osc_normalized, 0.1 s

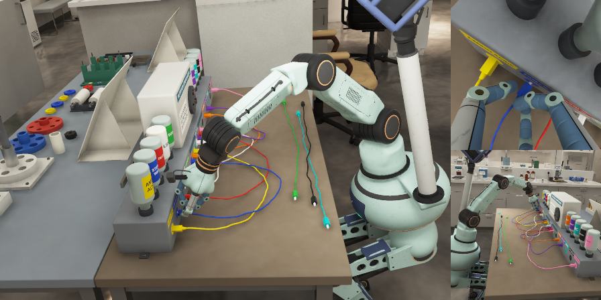R 638 292 60, 48 -11 -87, -9 -99 7, 21, tips 0 -23 146, -10 -6 127, -18 10 146. Base. Camera 560 1313 767, -4 -88 -47, -99 9 -9

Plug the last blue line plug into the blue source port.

[-0.033, 0.003, 0.014, -0.077, 0.018, 0.134, 0.71, 0.000, 0.000, 0.000, 0.000, 0.000, 0.000, 0.000, 0.000, 0.000, 0.000, 0.000, 0.000]
